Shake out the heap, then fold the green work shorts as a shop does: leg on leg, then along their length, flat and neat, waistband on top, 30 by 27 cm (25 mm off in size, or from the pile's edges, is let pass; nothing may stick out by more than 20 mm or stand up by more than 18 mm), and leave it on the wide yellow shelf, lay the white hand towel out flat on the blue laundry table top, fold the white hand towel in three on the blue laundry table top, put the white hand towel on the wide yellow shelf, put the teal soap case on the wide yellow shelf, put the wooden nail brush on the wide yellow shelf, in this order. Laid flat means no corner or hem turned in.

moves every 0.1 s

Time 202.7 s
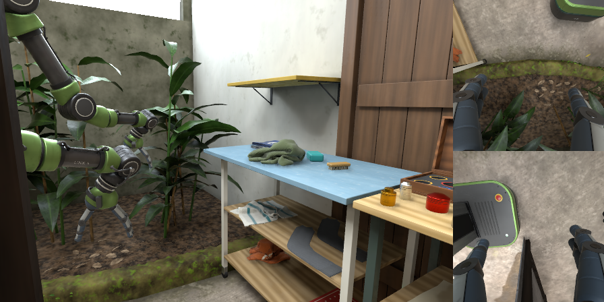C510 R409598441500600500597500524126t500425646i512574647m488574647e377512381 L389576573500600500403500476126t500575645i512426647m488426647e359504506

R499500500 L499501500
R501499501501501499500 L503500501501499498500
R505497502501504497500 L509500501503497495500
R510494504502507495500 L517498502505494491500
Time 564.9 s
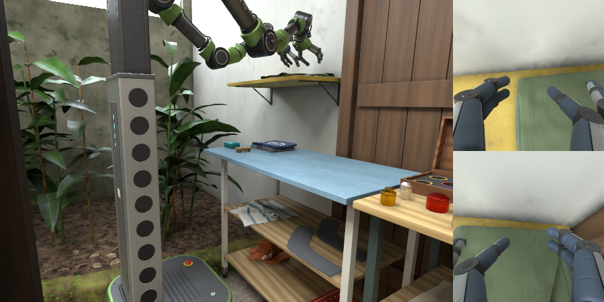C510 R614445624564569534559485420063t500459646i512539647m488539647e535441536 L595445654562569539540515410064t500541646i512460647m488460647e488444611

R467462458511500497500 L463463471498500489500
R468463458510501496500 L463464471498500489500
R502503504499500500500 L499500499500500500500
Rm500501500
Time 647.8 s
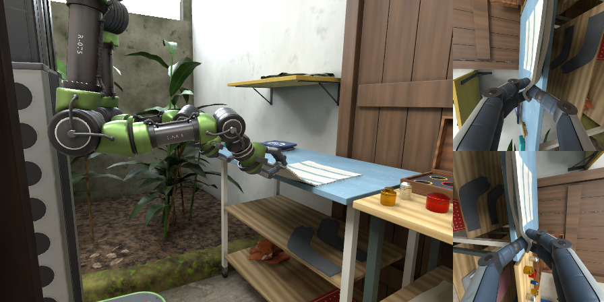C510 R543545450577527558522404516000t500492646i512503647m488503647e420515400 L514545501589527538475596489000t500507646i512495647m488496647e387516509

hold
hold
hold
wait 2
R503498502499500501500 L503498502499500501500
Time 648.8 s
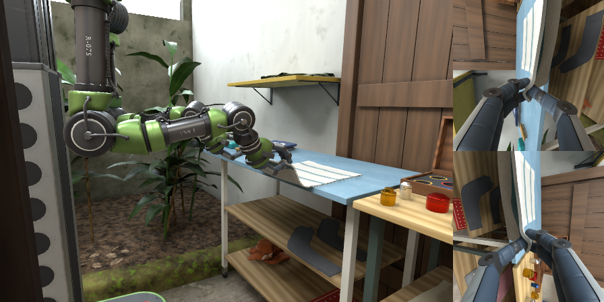C510 R548544453575534557527406521000t500492646i512503647m488503647e427516401 L519544504587534537469594486000t500507646i512495647m488496647e392517507

R523497513495500507500 L523496514496500509500
R523497514494500507500 L522497514496500509500
R522498514494500508500 L522498514496500509500
R522499514494500508500 L522500513496500509500
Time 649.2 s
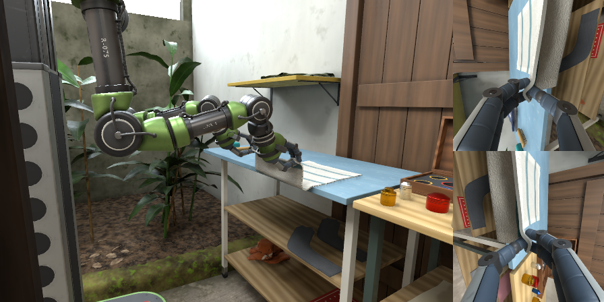C510 R555544458572543554535410526000t500492646i512503647m488503647e440517405 L526544508583544535460590483000t500506646i512495647m488496647e403516505

R522501513494500508500 L522502513496500510500
R523503513493500509500 L522503513496500510500
R523505513493500509500 L521505513496500510500
R522506513493500509500 L521506513496500510500
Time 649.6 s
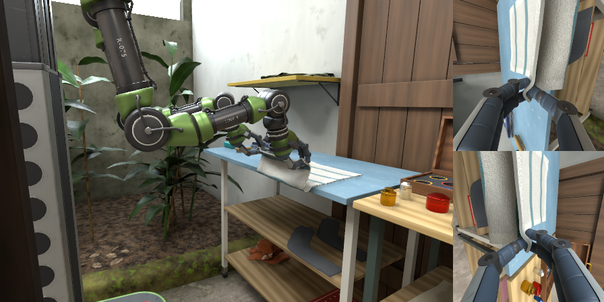C510 R564545462567555550544416533000t500492645i512503647m488503647e454515411 L534545513577555533449584479000t500506646i512495647m488496647e415514505

R521507513493500509500 L521507513495500511500
R521508512492500510500 L521508513495500511500
R520509512492500511500 L520509512495500512500
R519510512492500511500 L518510512495500512500
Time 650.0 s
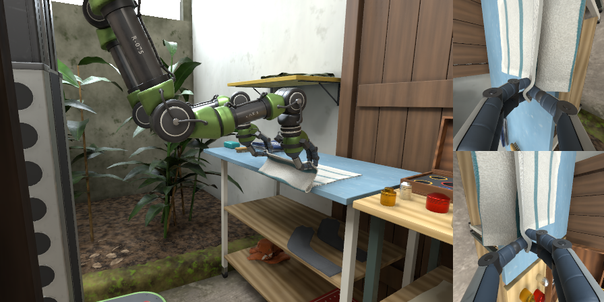C510 R571549467559567545553426540000t500492645i512503647m488503647e468510417 L542549517569567529439575474000t500506645i512495647m488496647e429510506

R518511511492500511500 L517511511495500513500
R516512510492500510500 L515512510495500512500
R514512508492500509500 L514512508495500511500
R511511507494500508500 L510511507496500509500
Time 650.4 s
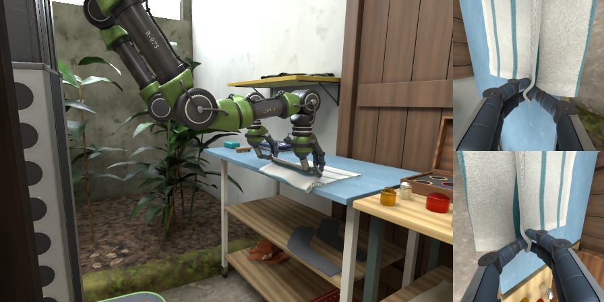C510 R577554470550578538562437547000t500492645i512503647m488503647e481503423 L548554520558578525428563470000t500506645i512495647m488496647e441504508

R507509505495500506500 L507509505497500507500
R503505503 L503506503498500504500
L500502501
hold
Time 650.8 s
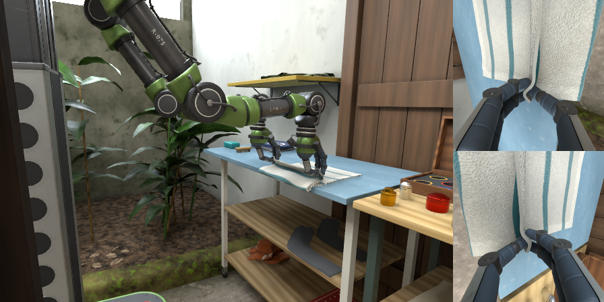C510 R579557472546582535565443549000t500492645i512503647m488503647e486499426 L550557522553582522425557468000t500506645i512495647m488496647e447501509

hold
hold
hold
R503500501 L502499502
R506500503 L505499503
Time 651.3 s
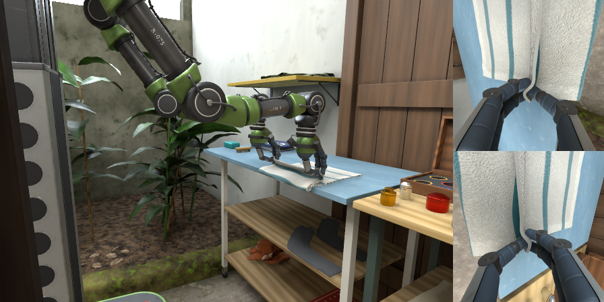C510 R580557472546582535565443549000t500492645i512503647m488503647e486499426 L550557522553582522425557468000t500506645i512495647m488496647e447501509

R508500505 L507500504
R507499505 L506500505
R504499503 L503500503
L501499502
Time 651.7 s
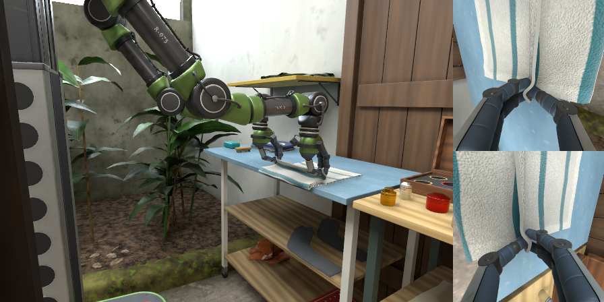C510 R583557474546582535565442549000t500492645i512503647m488503647e489497428 L552557523553582522425557468000t500506645i512495647m488496647e450499510

R499499500
hold
hold
hold
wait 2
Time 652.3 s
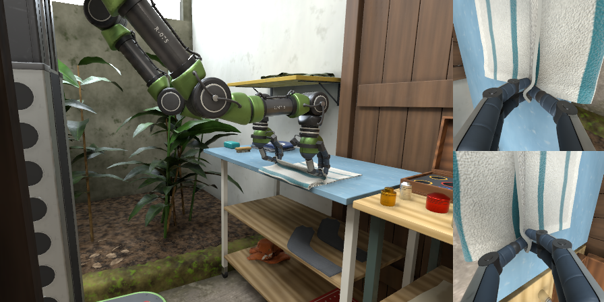C510 R583557474546582535565442549000t500492645i512503647m488503647e489497428 L553557523553582522425557468000t500506645i512495647m488496647e450499510

L498499500
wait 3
Rt500525485i500478488m500479488 Lt500475485i500520489m500520489
Rt500516491i500488493m500488493 Lt500485490i500511493m500511493
Rt500498497i500506497m500506498 Lt500503497i500495498m500495498
Rt500486500i500517499m500516500 Lt500516500i500484500m500483500
Rt500483501i500520500m500521500 Lt500519501i500482501m500480501
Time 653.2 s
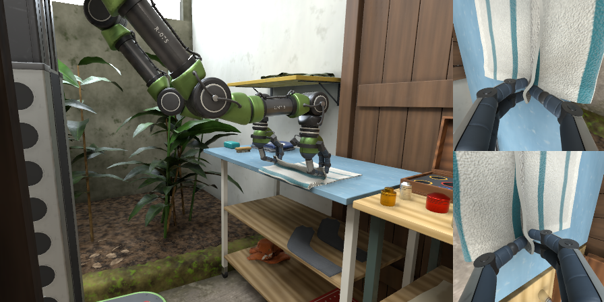C510 R583557474546582535565443549008t500486644i512512646m488511646e489497428 L552557523553582522425557468009t500514644i512487646m488488646e450499510

Rt500483502i500518501m500520501 Lt500517502i500484501m500482501
R499499500t500492501i500509501m500510500 Lt500507501i500493501m500492501
Rt500498500i500502500m500503500 Li500498500m500498500
Rt500501500m500499500 Lt500499500m500501500
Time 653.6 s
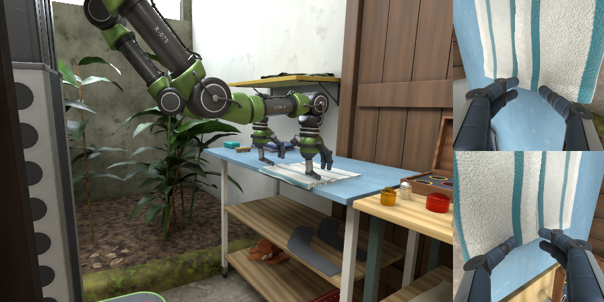C510 R583557474546582535565443549031t500475645i512523647m488524647e489497428 L552557523553582522425557468031t500524646i512477647m488476647e450499510

hold
R499499500
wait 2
R502497502 L502497502
R506495504 L506495504501500499500
R509489506502501498500 L509489506501500498500
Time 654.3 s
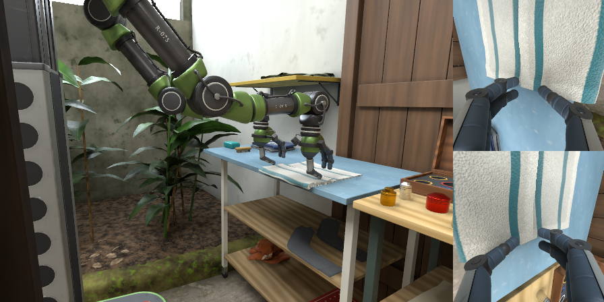C510 R584556474546582535565442549031t500476645i512523647m488523647e490496428 L553556524553582523425558468030t500524645i512477647m488477647e450498510

R509483506503501497500 L510484506502500496500
R507478505504500495500 L508479505503500494500
R504476503504500494500 L505476503503500493500
R501479502504500494500 L502479502503500493500
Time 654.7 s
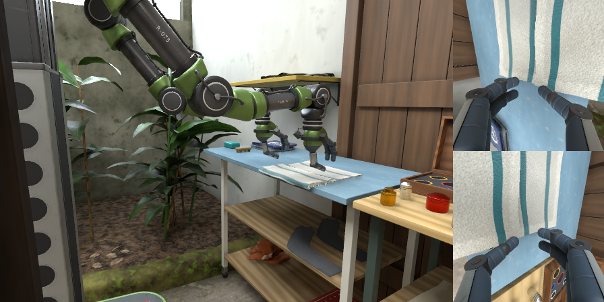C510 R587549476551577538562437546030t500476645i512523647m488523647e490496428 L557549526559577525429564470030t500524645i512477647m488477647e451498510

R500483501504500495500 L500483501502500495500
R500490500
L500495500
hold
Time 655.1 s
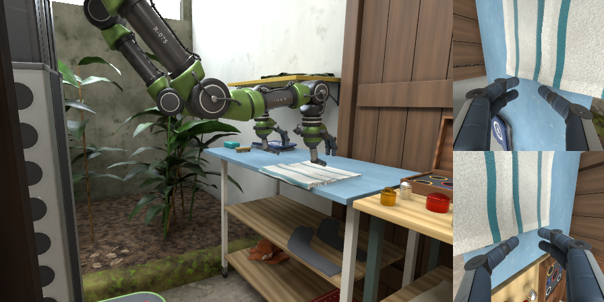C510 R587546476553575540560433544030t500476645i512523647m488523647e489497427 L557546526561575526431566471030t500524645i512477647m488477647e449499510

hold
hold
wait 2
R493500496502500497500t500496500i500504500m500504500 L493500496502500496500t500504500i500496500m500496500
R486502492504500494500t500492500i500508500m500508500 L487502492503500492500t500508500i500492500m500493500
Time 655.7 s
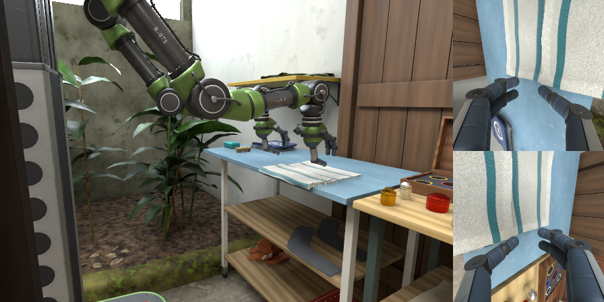C510 R587546476554574541559433544031t500475645i512524647m488524647e488498427 L557546526562574527432567471031t500525645i512476647m488476647e448500510

R476504485508500489500m500507500 L479505485505500487500m500493500
R470506481510500486500 L473506481507500484500i500495500
R466509479512500484500 L469509478508500481500
R466510479512500483500 L468511479508500480500
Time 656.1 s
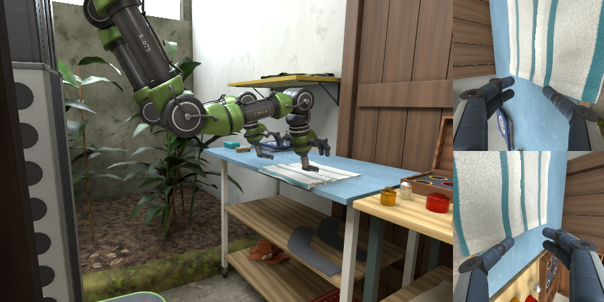C510 R578548470564560548548420536046t500468645i512531647m488530647e471509418 L549548520574560532445580477045t500532646i512469647m488470647e432509506

R467512480513500483500 L469513480508500480500
R468514481513500483500 L469515482508500481500
R468517482513500483500 L468518482508500481500
R467520482512500483500 L468520482508500480500
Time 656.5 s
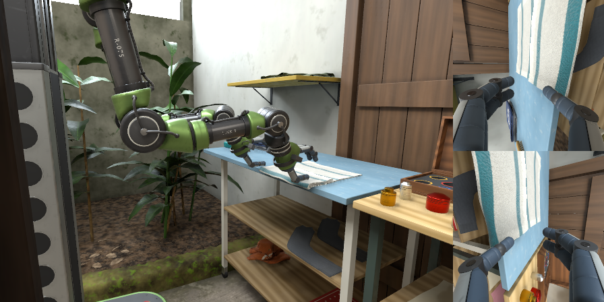C510 R567552464574538556531408523046t500468645i512531647m488531647e450516409 L539552513585538537465593485046t500532646i512469647m488469647e411515504

R470521484513500483500 L470521484509500480500
R475521486513499483500 L475521487509500480500
R484525491513500483500 L483525491509500481500
R492528495512500483500 L491528495508501481500
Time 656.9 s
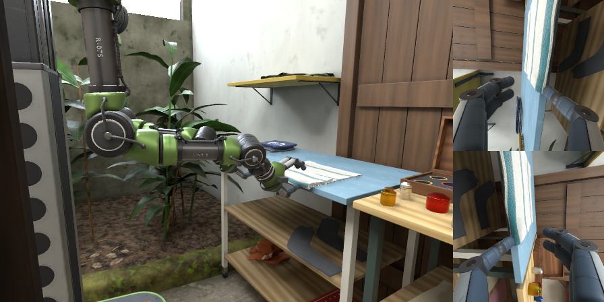C510 R558559459579514560511401508046t500468645i512531647m488531647e435517404 L530560509591512540489599496046t500532646i512469647m488469647e399517505

R505524501509501486500 L504525501506502485500
R515516506506501490500 L514517507504502490500
R521507511504501495500 L520507511502501494500
R519503512 L519502512
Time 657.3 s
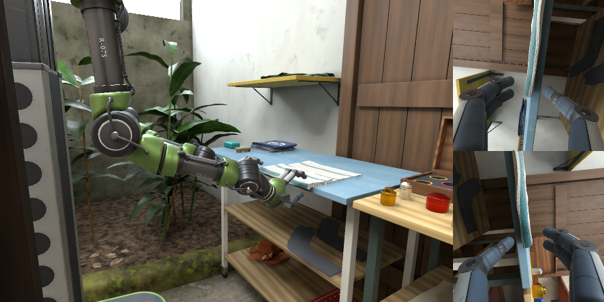C510 R561566460580498560498400499046t500468645i512531647m488531647e441517405 L533566510592497539503600502046t500532646i512469647m488469647e404516504

R512500508 L512500508
R505498504 L505499504
hold
hold
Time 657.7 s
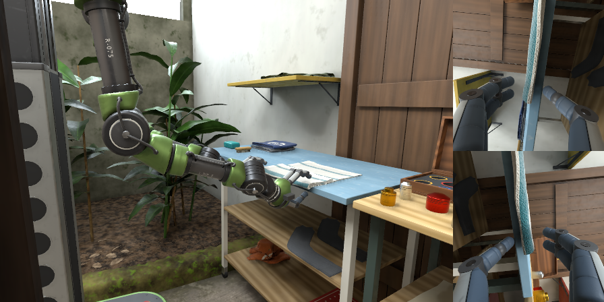C510 R566566463580497560497400498046t500468645i512531647m488531647e444516406 L537566512592495539504600502046t500532646i512469647m488469647e407516504

hold
hold
hold
Rt500505500i500495500m500495500 Lt500495500i500505500m500505500
hold
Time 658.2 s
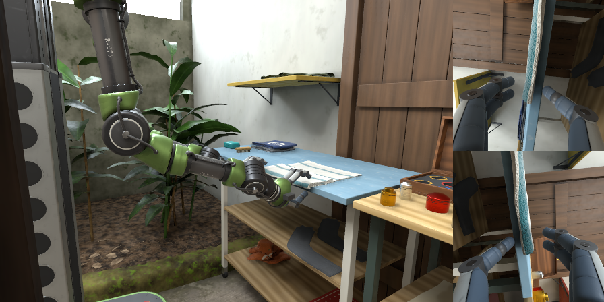C510 R566566463580497560497400498042t500470645i512529647m488529647e444516406 L537566512592496539504600502042t500530646i512471647m488471647e407516504

Rt500505500i500495500m500495500 L499498500t500495500i500505500m500505500
Rt500505500i500495500m500495500 L499498500500499501500t500495500i500505500m500505500
R500499500t500505500i500495500m500495500 Lt500495500i500505500m500505500
Rt500505500i500495500m500495500 Lt500495500i500505500m500505500
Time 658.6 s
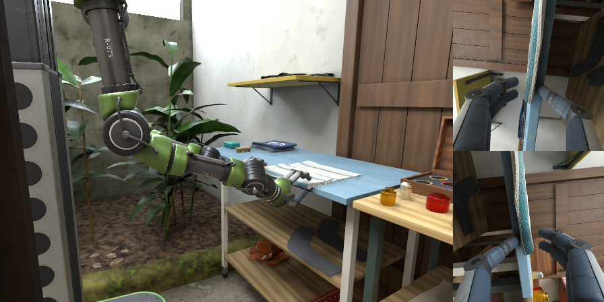C510 R566566463580497560497400498031t500476645i512524647m488523647e444516406 L537566512592496539503600502030t500524646i512477647m488477647e407516504

R500498500t500505500i500495500m500495500 L500499500499500500500t500495500i500505500m500505500
Rt500505500i500495500m500495500 L500498500t500495500i500505500m500505500
Rt500505500i500495500m500495500 Lt500495500i500505500m500505500
Rt500505500i500495500m500495500 Lt500495500i500505500m500505500
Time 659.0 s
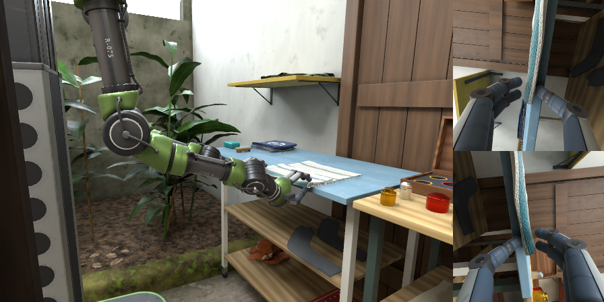C510 R566566463580497560497400498019t500481645i512518647m488518647e444516406 L537566512592497539503600501019t500519645i512482647m488482647e407516504

Rt500505500i500495500m500495500 L499499500t500495500i500505500m500505500
R500498500t500505500i500495500m500495500 Lt500495500i500505500m500505500
Rt500505500i500495500m500495500 L499498500t500495500i500505500m500505500
Rt500505500i500495500m500495500 Lt500495500i500505500m500505500
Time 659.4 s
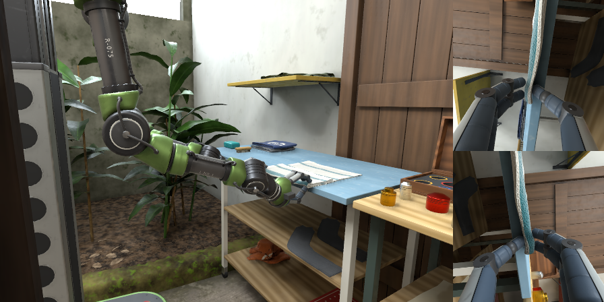C510 R566566463580497560497400498009t500487646i512513647m488512647e444516406 L537565512592497539503600501008t500513646i512488647m488488647e407516504

Rt500505500i500495500m500495500 Lt500495500i500505500m500505500
Rt500505500i500495500m500494500 Lt500495500i500505500m500505500
Rt500506500i500494500m500494500 Lt500494500i500506500m500506500
Rt500502499i500493499m500493499 Lt500494499i500506499m500506499
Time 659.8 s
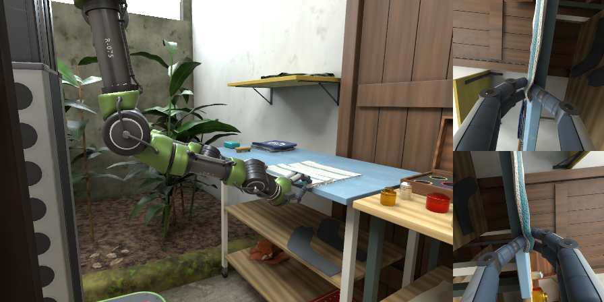C510 R566565463580497560497400498005t500489647i512511648m488510648e444516406 L537565512592497539503600501002t500510647i512491648m488491648e407516504

Ri500491499m500491499 Lt500498499i500507499m500508499
Ri500495498m500491498 Li500508499m500509499
Rt500509497i500493497m500493497 Li500508498
Rt500519492i500486493m500487493 Lt500490497i500506497m500507497
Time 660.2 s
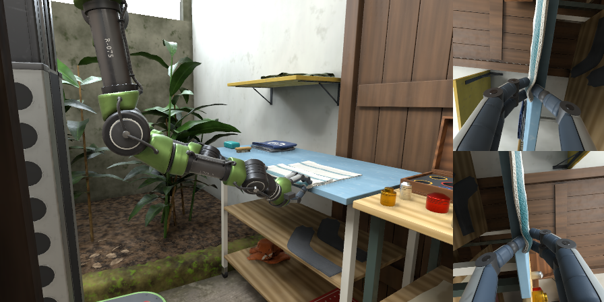C510 R566565463580497560497400498003t500488646i512509648m488507649e444516406 L537565512592497539503600501002t500513647i512494648m488494649e407516504

Rt500527486i500479489m500480488 Lt500479491i500513493m500514492
Rt500528484i500477487m500478487 Lt500471485i500520489m500520488
Rt500526485i500477488m500478488 Lt500470483i500522488m500523487
R499499500
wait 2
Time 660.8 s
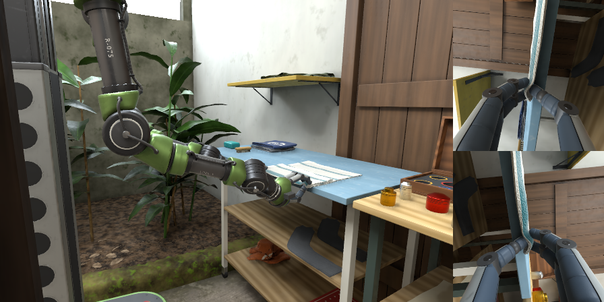C510 R566565463580497560497400498000t500491645i512509648m488507647e444516406 L537565512592497539503600501000t500509646i512494647m488494648e407516504

R495498497499499501500 L495498497499500502500
R490495495498499502500 L490496494499500503500
R484489492497499503500 L485490491498500504500
R481483490496500504500 L482484490498500505500
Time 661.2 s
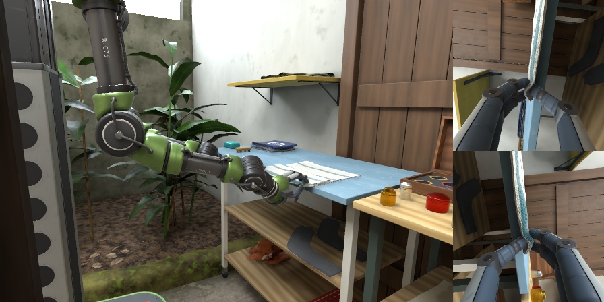C510 R563564462579500561500400500000t500491645i512509648m488507647e441517405 L535564511592500539500600500000t500509646i512494647m488494648e404516504

R480478489494500507500 L481478490497500508500t500473484
R482475490493500509500 L482475490496500511500
R485473491492500511500 L485473492495500513500
R487472492491500511500 L487472492494500513500
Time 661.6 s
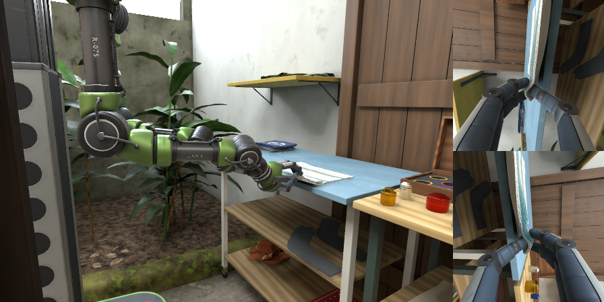C510 R556555458578515560512401509000t500491645i512509648m488507647e433517403 L528555507591515539486599495000t500509646i512494647m488494648e397517506

R488471492492500511500 L488471493494500512500
R489471493492500509500 L489471493495500511500
R490475495494500507500m500479489 L490476495496500509500
R492481496496500505500 L493481496497500507500
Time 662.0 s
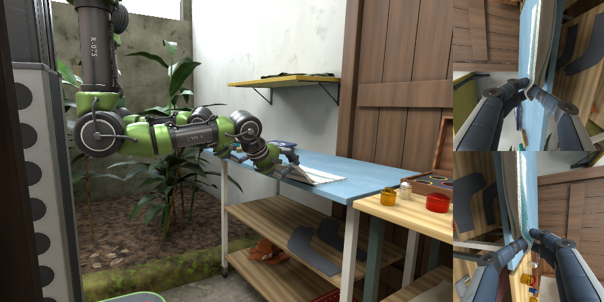C510 R553546455576528558522404518000t500491645i512509648m488507647e431517402 L524547505588529537473596489000t500509646i512494647m488494647e396517506

R495489498498500504500 L495489498
R498495499499500502500
hold
hold
R499499500
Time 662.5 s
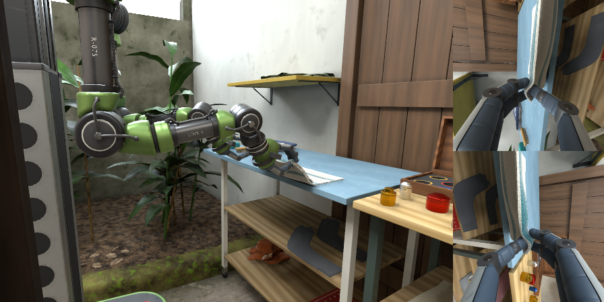C510 R552545455576531558525405519000t500491645i512509648m488507647e432517403 L524545504587532537471595488000t500509646i512494647m488494647e396517506

L499499500
hold
R500499500 L500499501
R503497502499500501500 L503497503500500501500
R507494504498500502500 L506494505499500503500
R512491508496500504500 L512491508498500505500
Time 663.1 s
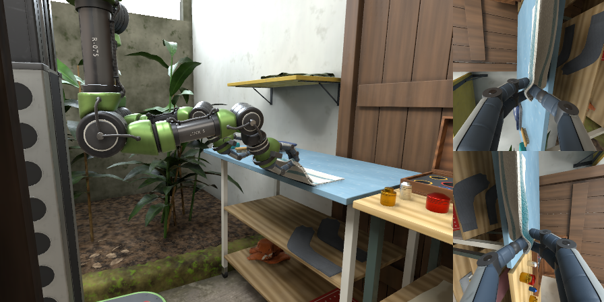C510 R553544456575532557526405520000t500491645i512509648m488507647e433517403 L525544505587533537470594487000t500509646i512494647m488494647e398517506

R517489511495500506500 L517489511497500506500
R520490513495500507500 L520490513497500507500
R522492513495501507500 L521491514497500508500
R522495513494500508500 L521494514496500509500
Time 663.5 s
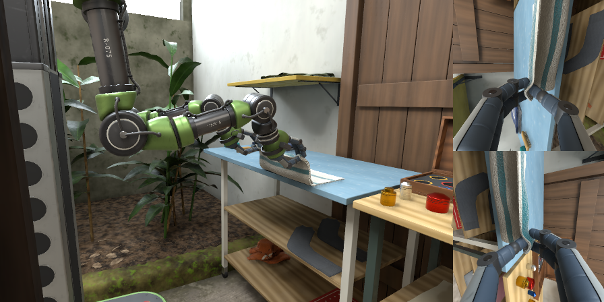C510 R560541460573541555533409525000t500491645i512508648m488507647e444516407 L531541509584541536462591484000t500509646i512494647m488495647e407516504

R522496514493500509500 L522496514496500510500
R523497514493500509500 L522497514496500510500
R523498514493500509500 L522498515496500510500
R522498514494500509500 L522498515496500510500
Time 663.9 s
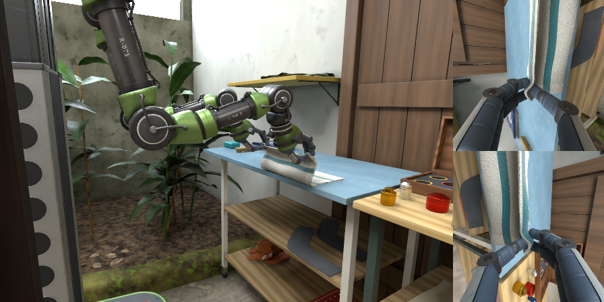C510 R568541465568553551542415532000t500491645i512508648m488507647e458514412 L540541514578552533452585480000t500509646i512494647m488495647e420513505

R522498514493500509500 L522499515495500510500
R522500514493500508500 L521501515495499510500
R521503514493500508500 L521504514496500510500
R520507513494500508500 L520507514496500510500
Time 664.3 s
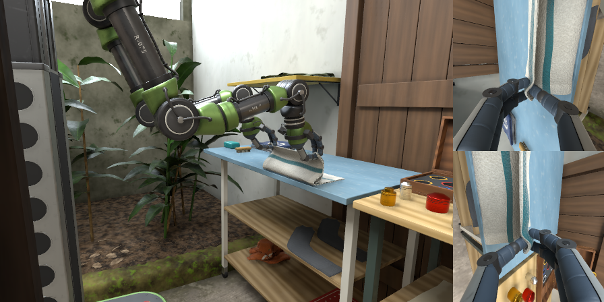C510 R576542470562564546550423539000t500491645i512508648m488506647e472508419 L547542519571563530442577475000t500509646i512494647m488495647e433509506

R520510513494500508500 L520509513496500509500
R520511512494500508500 L519511513496500509500
R519512512494500508500 L518512513496500509500
R518513511494500507500 L518513513497500509500
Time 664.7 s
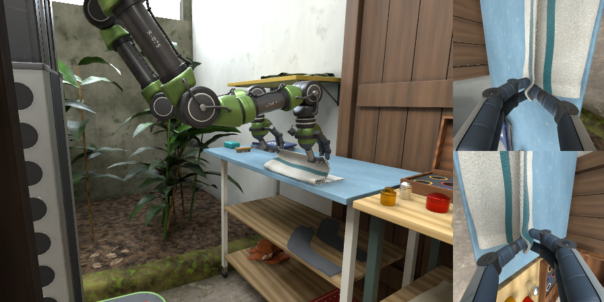C510 R583545474556572542557430543000t500491645i512508648m488506647e484501425 L554545523564571528434570472000t500509646i512494647m488495647e445502509

R517514511495500507500 L517515512497500508500
R516516511495500506500 L516516511497500507500
R515516510495500506500 L515516510497500507500
R511514508496500505500 L512514508497500506500
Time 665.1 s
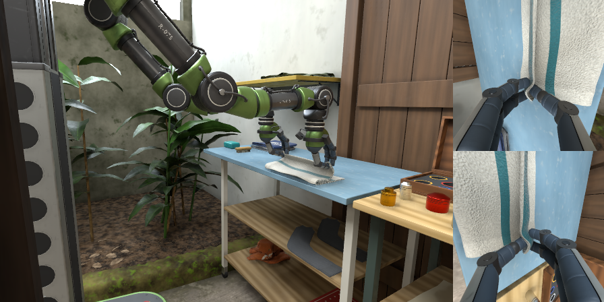C510 R590552478549579537563439548000t500491645i512508648m488506647e494492430 L561552527556579524427561469000t500509646i512494647m488495647e456494511

R508511505497500504500 L508511506498500504500
L503507504
L500503502500500501500
hold
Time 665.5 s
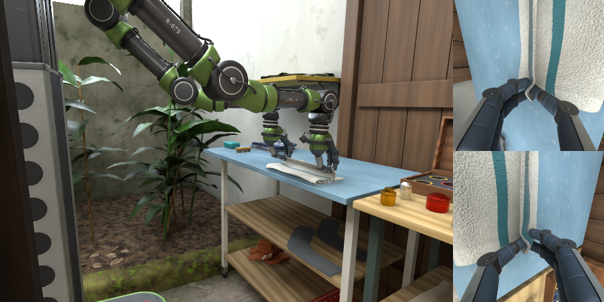C510 R592555480546582535565443550000t500491645i512508648m488506647e500486433 L563555529553582523425558468000t500509646i512494647m488495647e461489513

hold
L498499500
hold
hold
R501499501 L500500501
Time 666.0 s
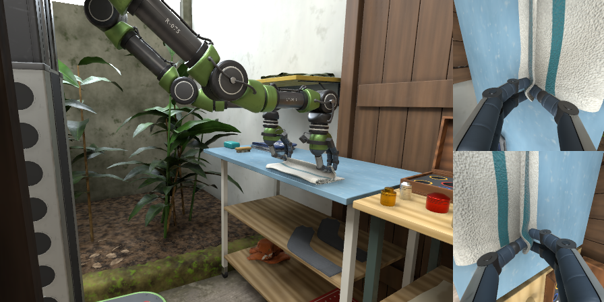C510 R592555480546582535565443550000t500491645i512508648m488506647e500486433 L563555529553582523425558468000t500509646i512494647m488495647e461489513

R503499502 L502500502
R504500503 L504500503
R504500503500501500500 L505500503499500500500
R502500502
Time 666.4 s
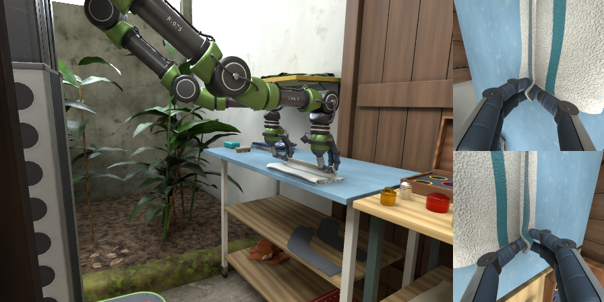C510 R593556481546582534565443550000t500491645i512508648m488506647e502483434 L565556529553582523425557468000t500509646i512494647m488495647e463487513

hold
hold
L498499500
hold
